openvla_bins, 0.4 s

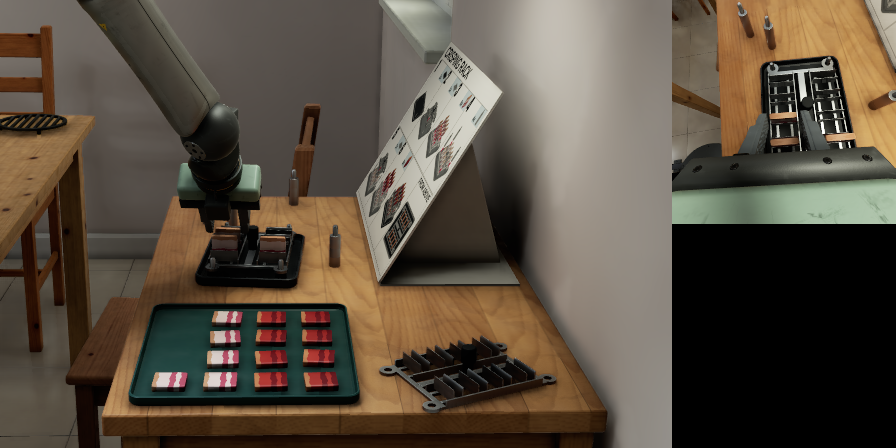R -159 -1 1553, 1 53 85, 100 3 -3, 41. Base. Camera 564, 2 -95 -31

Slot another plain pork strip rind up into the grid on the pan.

128 116 119 105 117 90 94 128 128 128
